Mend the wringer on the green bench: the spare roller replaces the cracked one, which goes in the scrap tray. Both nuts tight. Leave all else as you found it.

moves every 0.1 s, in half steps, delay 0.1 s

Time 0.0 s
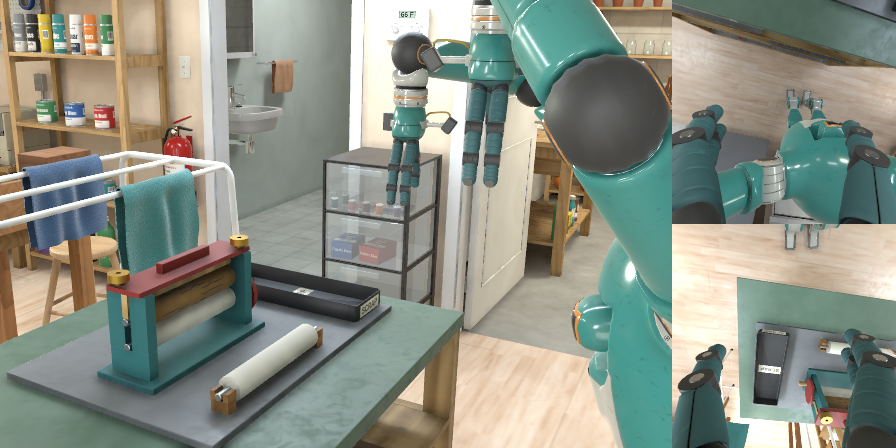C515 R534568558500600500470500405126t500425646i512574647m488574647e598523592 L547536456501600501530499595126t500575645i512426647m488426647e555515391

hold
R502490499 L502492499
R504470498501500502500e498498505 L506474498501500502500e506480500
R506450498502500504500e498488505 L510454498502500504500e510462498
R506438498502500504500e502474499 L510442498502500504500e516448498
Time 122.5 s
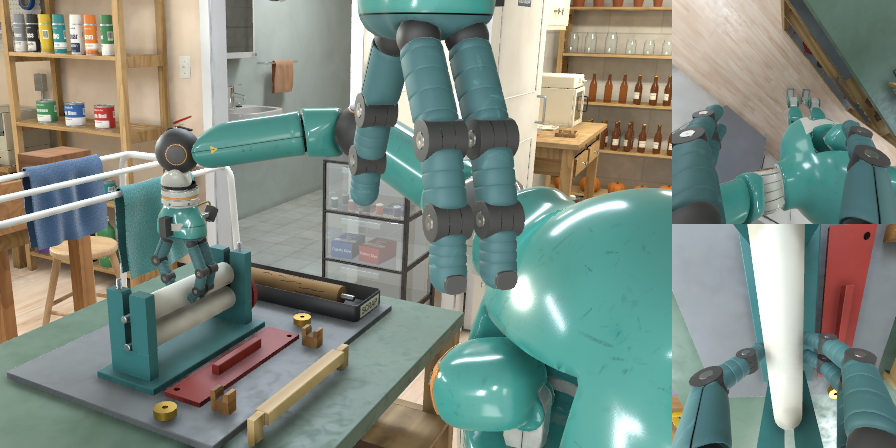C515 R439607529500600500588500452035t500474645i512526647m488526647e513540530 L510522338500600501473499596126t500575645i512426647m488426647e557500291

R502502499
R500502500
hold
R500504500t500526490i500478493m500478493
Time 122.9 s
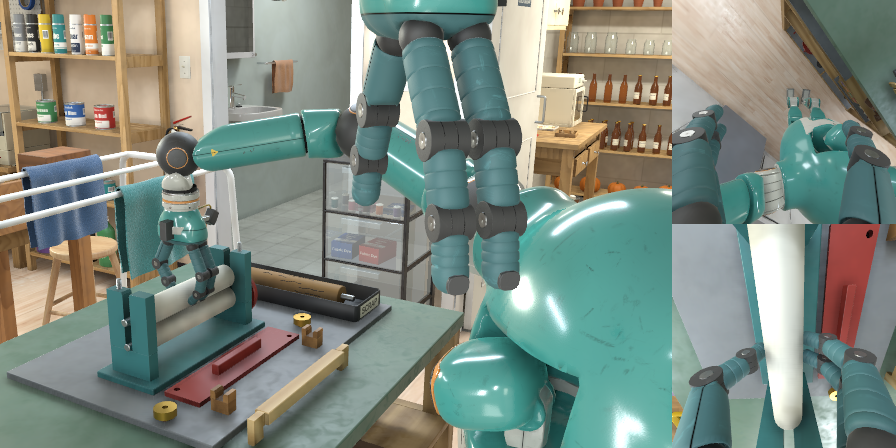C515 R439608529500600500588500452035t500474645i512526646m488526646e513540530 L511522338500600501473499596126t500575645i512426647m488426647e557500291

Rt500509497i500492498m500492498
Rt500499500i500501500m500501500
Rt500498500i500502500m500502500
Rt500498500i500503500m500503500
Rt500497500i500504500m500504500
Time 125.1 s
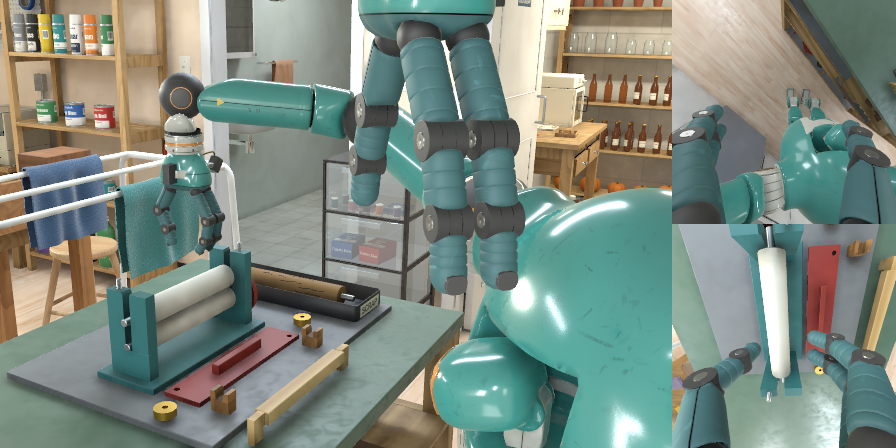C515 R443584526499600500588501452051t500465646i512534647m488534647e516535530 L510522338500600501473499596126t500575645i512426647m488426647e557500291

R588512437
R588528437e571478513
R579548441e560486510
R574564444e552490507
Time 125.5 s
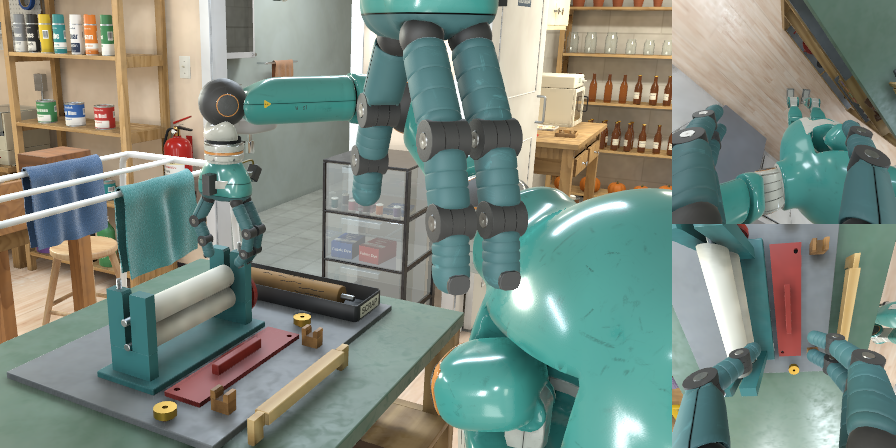C515 R461587513499600501588501452051t500465646i512534647m488534647e531529533 L511522338501600501473499596126t500575645i512426647m488426647e557500291

R571574451
R568578453
R566578454
R565576452
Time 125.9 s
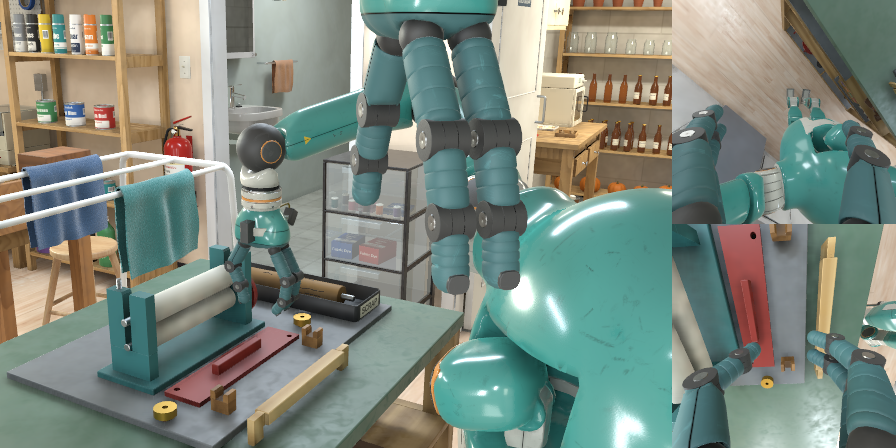C515 R476603502500600501588501452051t500465646i512534647m488534647e540526534 L511522338500600501473499596126t500575645i512426647m488426647e557500291

R561574457
R555566462
R539546471
R522526483
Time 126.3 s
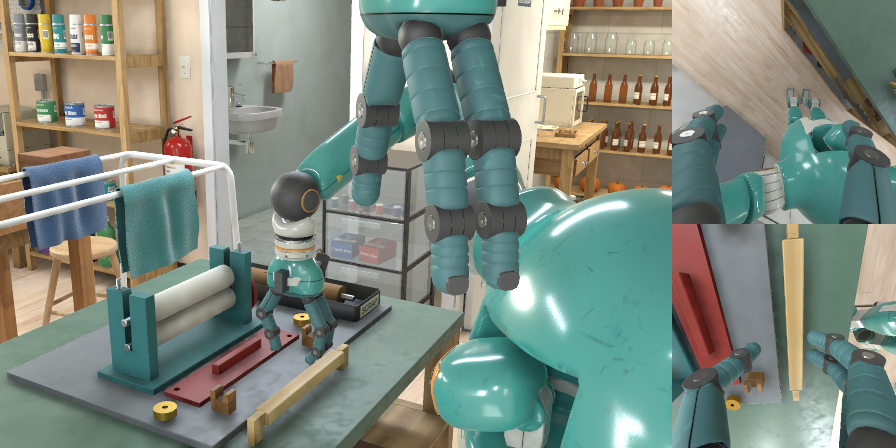C515 R488618494500600500588500452051t500465646i512534647m488534647e541525534 L511522338500600501473499596126t500575645i512426647m488426647e557500291

R509512492
R505506497
hold
hold
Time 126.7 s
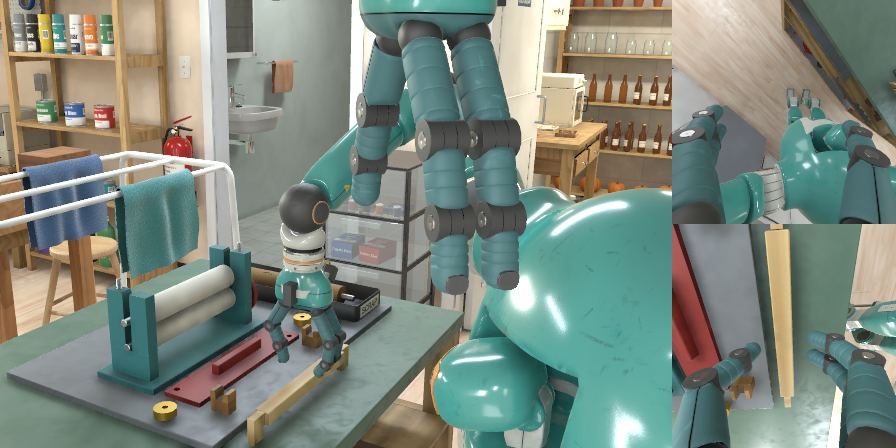C515 R491620492500600500588500452051t500465646i512534647m488534647e540525534 L511522338500600501473499596126t500575645i512426647m488426647e557500291

hold
R501508502t500505500i500495500m500495500
R504518503500498500500
R504528503t500505500i500495500m500495500
R501534502t500504499
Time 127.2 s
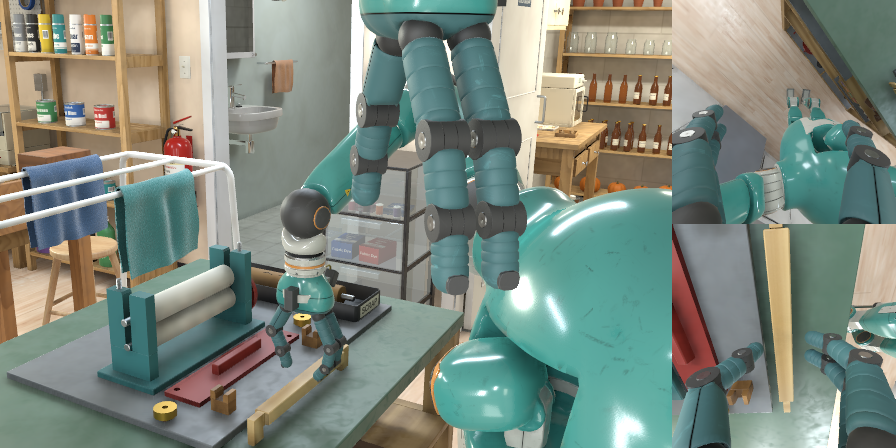C515 R491623492500600500588500452044t500469646i512530647m488530647e540526534 L511522338500600501473499596126t500575645i512426647m488426647e557500291

R500532500t500511497i500492498m500492498
R500522500t500504499i500497499m500497499
R500510500t500508499i500494499m500494499
Rt500495501i500502501m500502501
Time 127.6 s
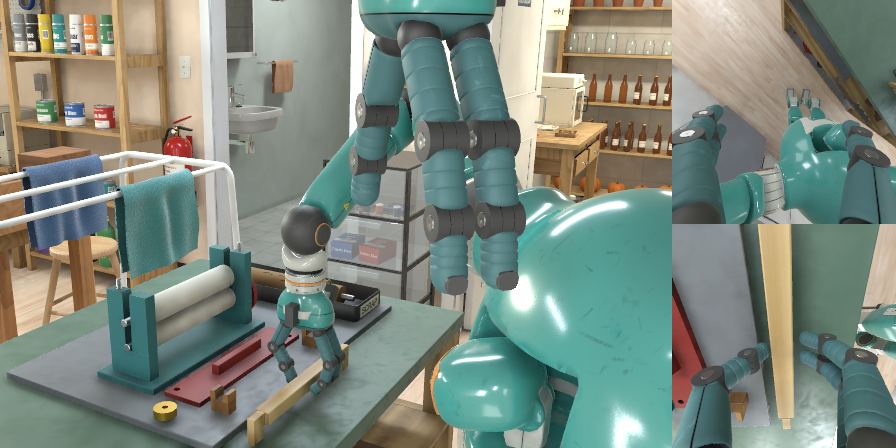C515 R491629492500600500588500453032t500476644i512525646m488525646e536527534 L511522338500600501473499596126t500575645i512426647m488426647e557500291

hold
R500500500
hold
hold
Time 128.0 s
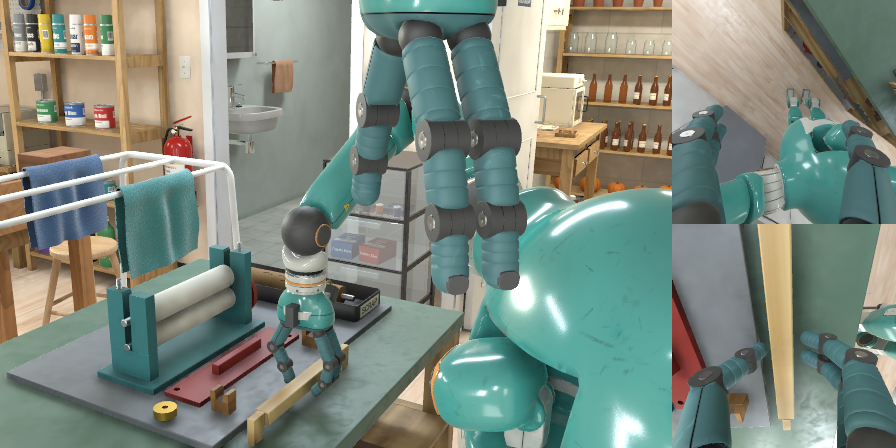C515 R491629492500600500588500452037t500472645i512526646m488526647e536527534 L511522338500600501473499596126t500575645i512426647m488426647e557500291

hold
Rt500504500i500495500m500495500
hold
Ri500495500m500495500
Rt500504500i500495500m500495500
Rt500504500i500495500m500495500
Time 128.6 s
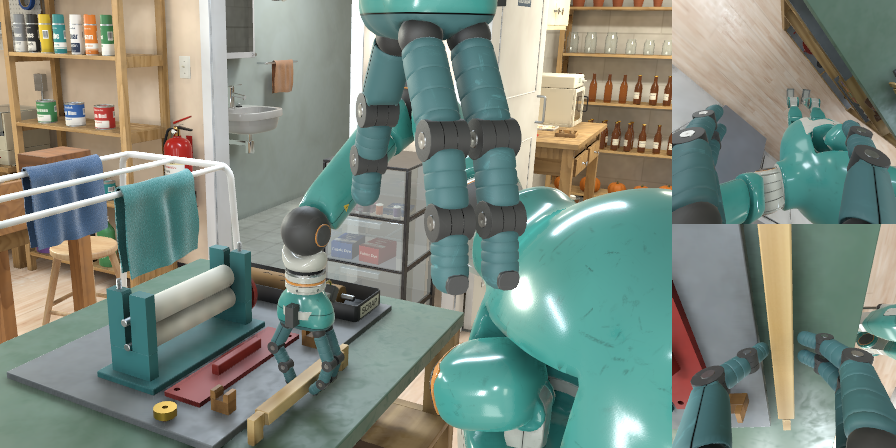C515 R491629492500600500588500452030t500475645i512522646m488522647e536528534 L511522338500600501473499596126t500575645i512426647m488426647e557500291

Ri500495500m500495500
Rt500504501i500495500m500495500
Rt500499500i500495500m500495500
Rt500503499i500498499m500498499
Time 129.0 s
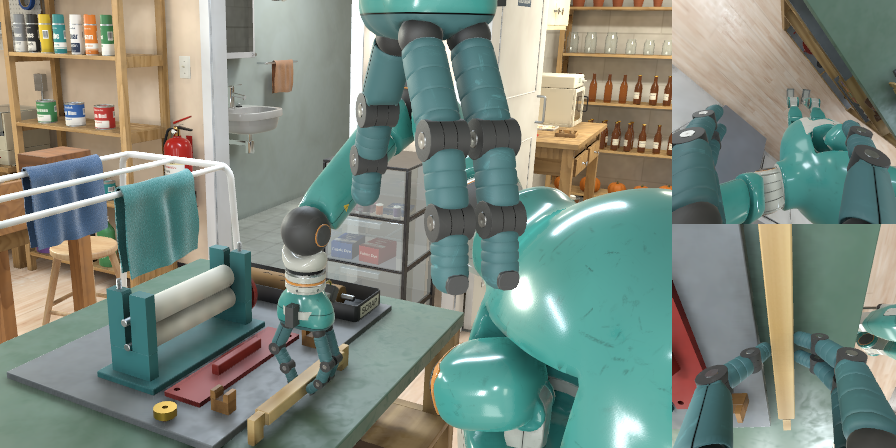C515 R491629492500600500588500452022t500478645i512517647m488517647e536528534 L511522338500600501473499596126t500575645i512426647m488426647e557500291

Rt500516493i500488495m500488495
Rt500529486i500480491m500480491
Rt500533482i500476488m500476488
R500496500i500476488
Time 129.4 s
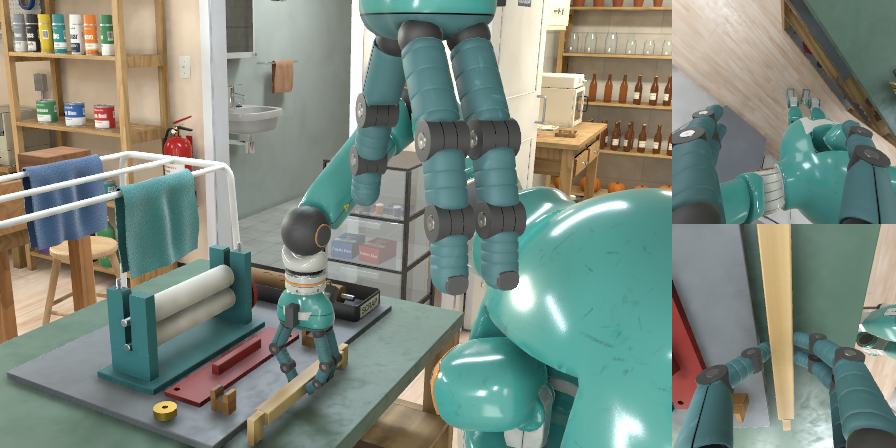C515 R491629492500600500588500452018t500480645i512516646m488515646e536528534 L511522338500600501473499596126t500575645i512426647m488426647e557500291

R500484500i500475488m500475488
R500464500t500530484
R500438500e539488501
R493420504
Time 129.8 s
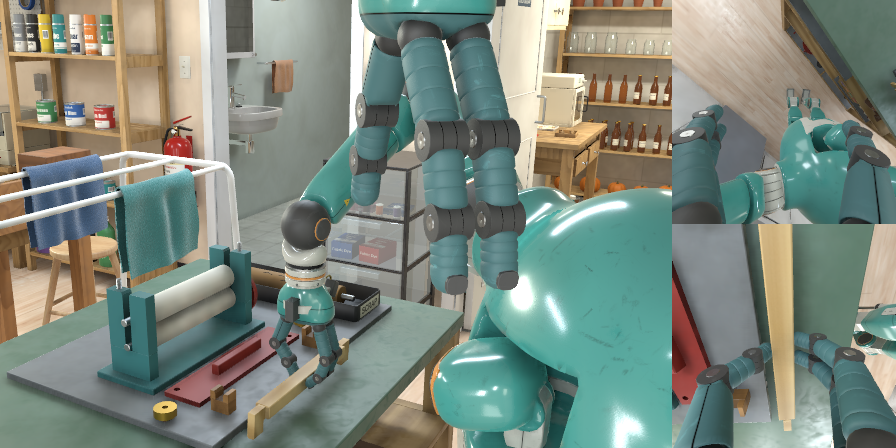C515 R491625492500600500588500452017t500481644i512516646m488516646e538526534 L510522338500600501473499596126t500575645i512426647m488426647e557500291

R478412517
R459414530
R443422541
R435430548
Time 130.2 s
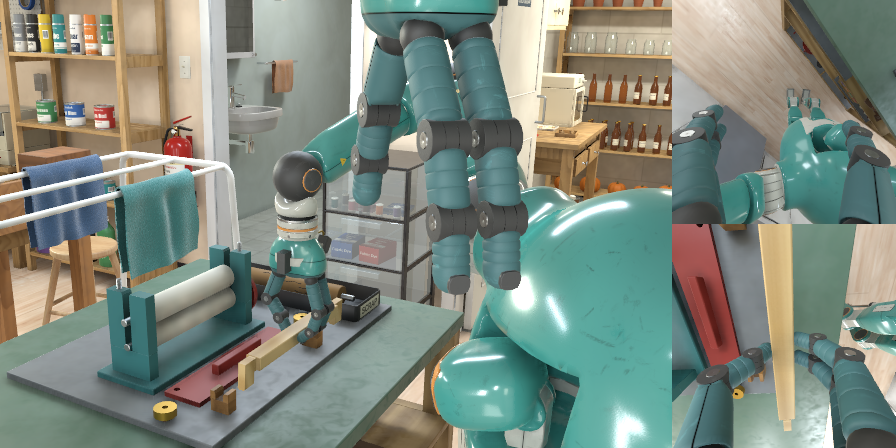C515 R486607496500600500588500452017t500481644i512516646m488516646e546524534 L511522338500600501473499596126t500575645i512426647m488426647e557500291

R432432550
R431434548
R430436551
R428440552
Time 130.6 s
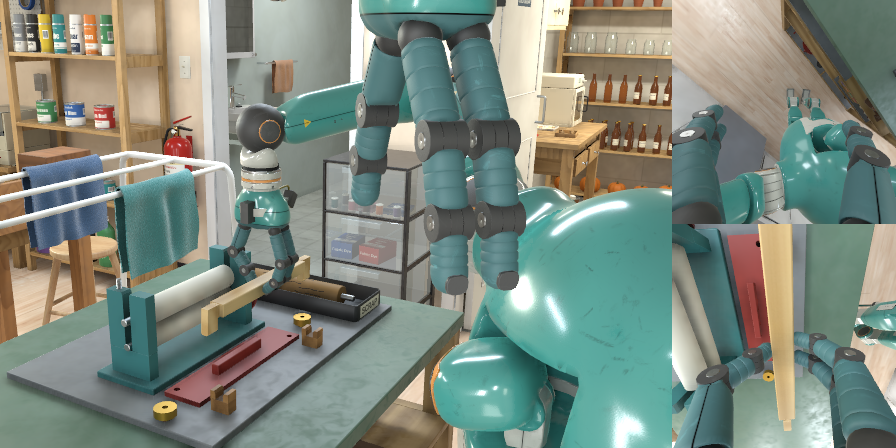C515 R472592506500600500588500452017t500481644i512516646m488516646e541525534 L511522338500600501473499596126t500575645i512426647m488426647e557500291

R425450554
R422462558
R424478557
R435490548
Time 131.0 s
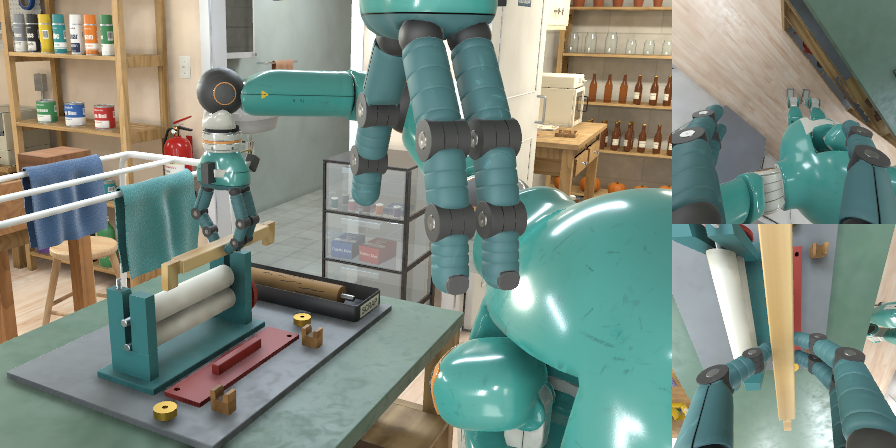C515 R456581518500600500588500453017t500481644i512516646m488516646e529529533 L511522338500600501473499596126t500575645i512426647m488426647e557500291

R456498532
R476500518501502502500
R491498508
R496498505
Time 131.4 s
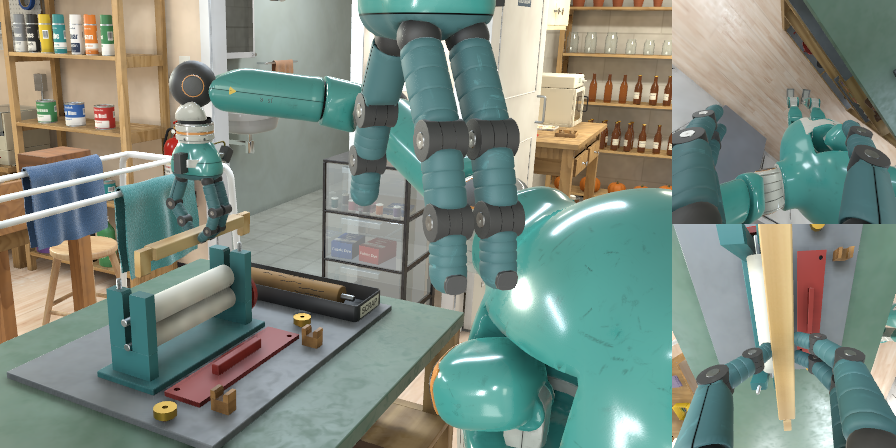C515 R446580525500600500588500452017t500481644i512516646m488516646e520533531 L510522338500600501473499596126t500575645i512426647m488426647e557500291

hold
hold
hold
hold
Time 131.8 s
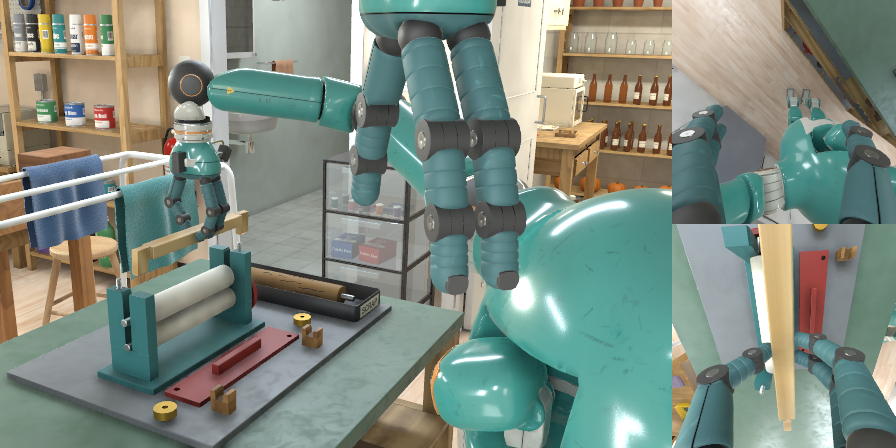C515 R445580526500600500588500452017t500481644i512516646m488516646e519533531 L511522338500600501473499596126t500575645i512426647m488426647e557500291

R490502506499500498500
R479506512
R471518514498500497500
R469528515
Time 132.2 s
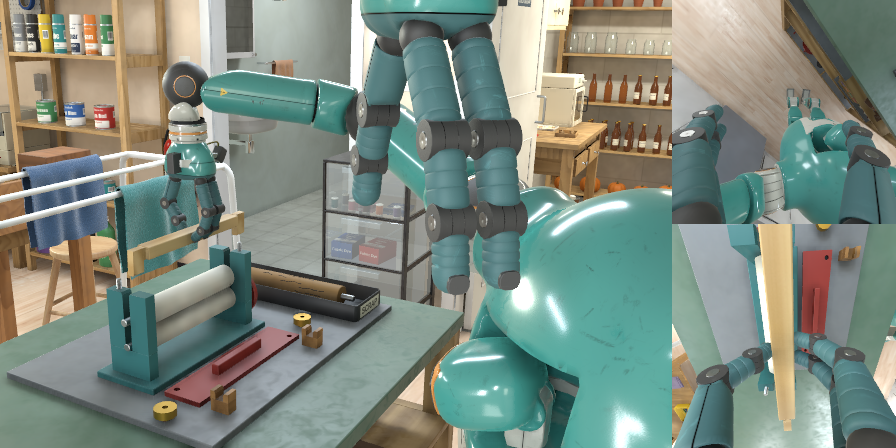C515 R443581528501600499588499452017t500481644i512516646m488516646e517534530 L511522338500600501473499596126t500575645i512426647m488426647e557500291

R481532511501500497500
R493530504
R500526500
R502522499
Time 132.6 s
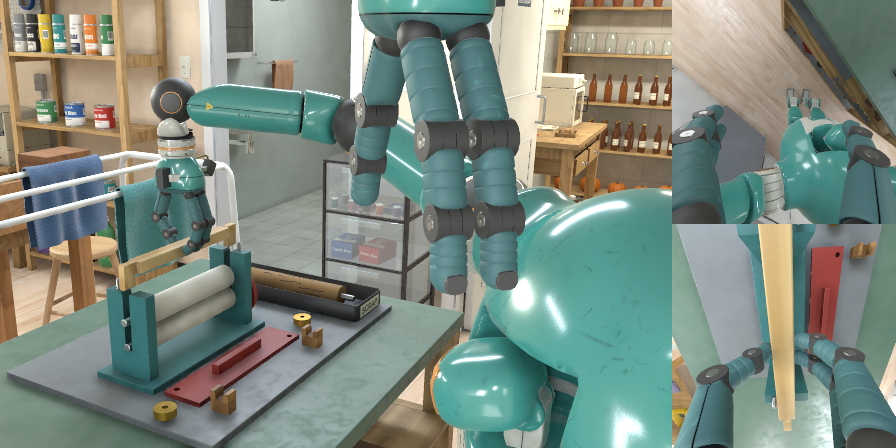C515 R439588529503600499588497452017t500481644i512516646m488516646e512537529 L511522338500600501473499596126t500575645i512426647m488426647e557500291

R500520500
R500520500
R500522500
R500522500
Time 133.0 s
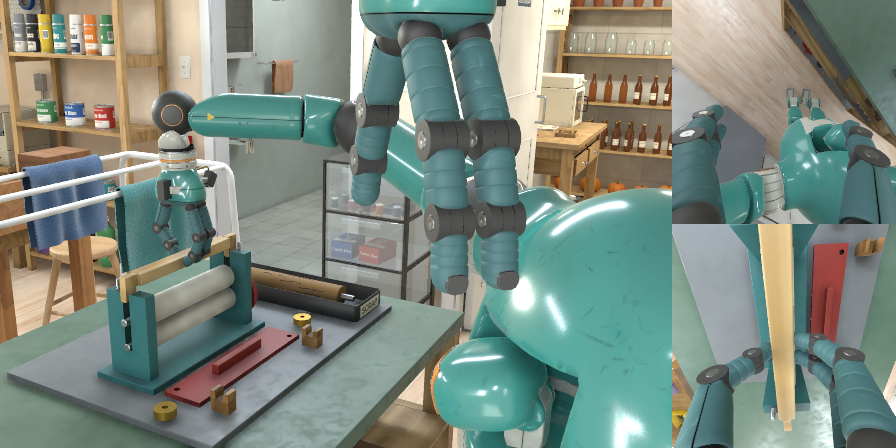C515 R439592529503600499588497452017t500481644i512516646m488516646e512538529 L511522338500600501473499596126t500575645i512426647m488426647e557500291

R500524500
R500524500
R500522500
R500518500
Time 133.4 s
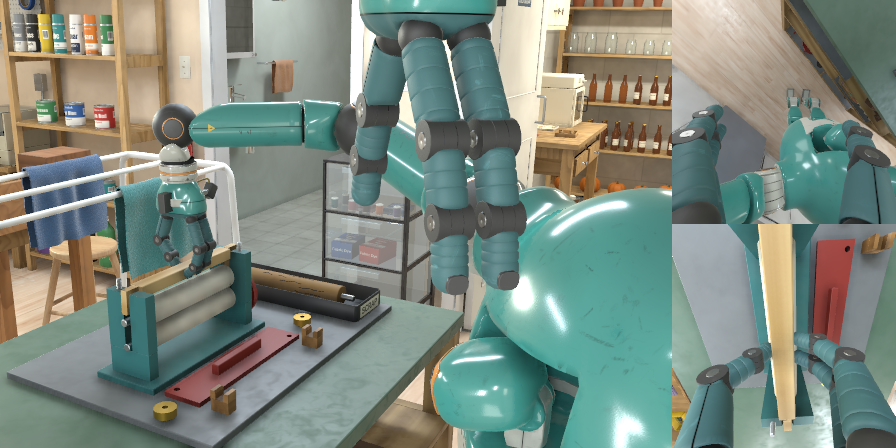C515 R439597529503600499588497452017t500481644i512516646m488516646e512539529 L511522338500600501473499596126t500575645i512426647m488426647e557500291

hold
hold
R500504500
hold
Rt500523489i500480491m500480491
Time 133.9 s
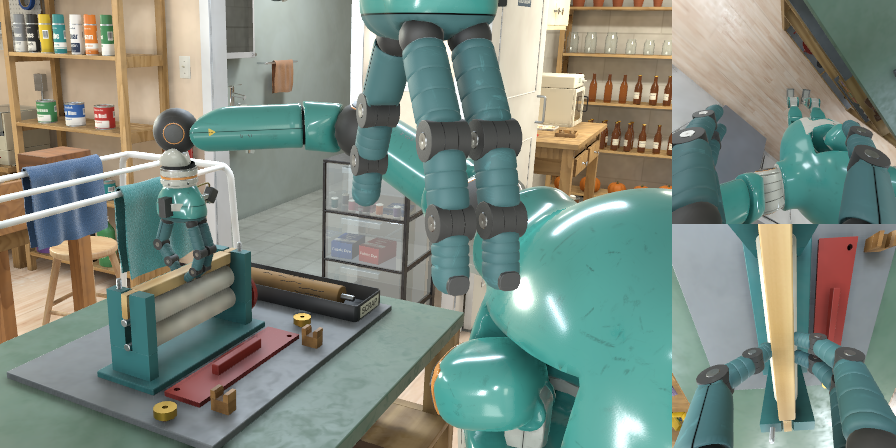C515 R439599529502600499588498452017t500481644i512516646m488516646e512539530 L511522338500600501473499596126t500575645i512426647m488426647e557500291

Rt500508498i500493498m500493498
Rt500499500i500501500m500501500
Rt500498500i500502500m500502500
R500502500t500497500i500503500m500503500
R500490500t500497500i500504500m500504500
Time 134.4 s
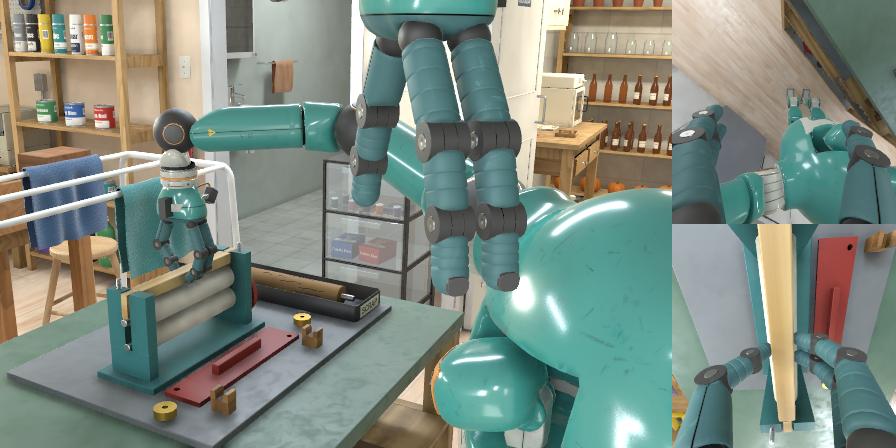C515 R439599529503600499588497452022t500478644i512518646m488518646e512539530 L511522338500600501473499596126t500575645i512426647m488426647e557500291

R500474500t500493500i500508500m500508500
R500458500499500503500t500495501
R502446499t500498501
R510438494t500500501
